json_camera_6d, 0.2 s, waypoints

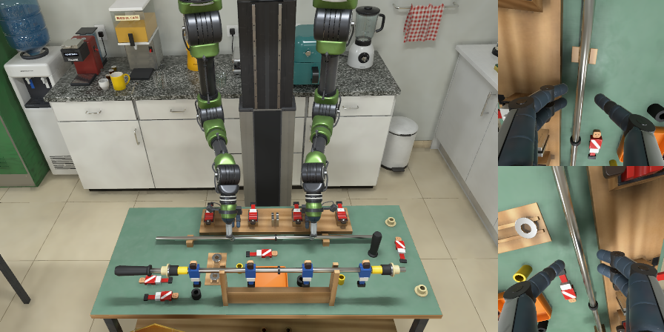R -57 244 1463, 12 74 66, 15 -67 73, 47, tips 0 -33 145, 12 31 147, -12 31 147. L 233 243 1455, 3 78 63, -2 63 -78, 39, tips 0 29 145, 12 -28 147, -12 -28 147. Base. Camera 2022, -3 -78 -62
{"right": {"position": [-0.057, 0.244, 1.463], "rotation": [-0.982, -0.009, 0.187, 0.145, -0.667, 0.730], "gripper": 0.047, "thumb": [0.000, -0.033, 0.145], "index": [0.012, 0.031, 0.147], "middle": [-0.012, 0.031, 0.147]}, "left": {"position": [0.233, 0.243, 1.455], "rotation": [0.999, -0.014, -0.034, -0.018, 0.627, -0.779], "gripper": 0.039, "thumb": [0.000, 0.029, 0.145], "index": [0.012, -0.028, 0.147], "middle": [-0.012, -0.028, 0.147]}, "base": [0.000, 0.000, 0.000]}

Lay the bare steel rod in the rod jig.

{"right": {"position": [-0.057, 0.248, 1.466], "rotation": [-0.999, 0.020, 0.041, 0.019, -0.627, 0.779], "gripper": 0.047, "thumb": [0.000, -0.032, 0.145], "index": [0.012, 0.032, 0.147], "middle": [-0.012, 0.031, 0.146]}, "left": {"position": [0.232, 0.243, 1.455], "rotation": [0.999, -0.014, -0.033, -0.017, 0.627, -0.779], "gripper": 0.040, "thumb": [0.000, 0.030, 0.146], "index": [0.012, -0.028, 0.147], "middle": [-0.012, -0.028, 0.147]}, "base": [0.000, 0.000, 0.000]}
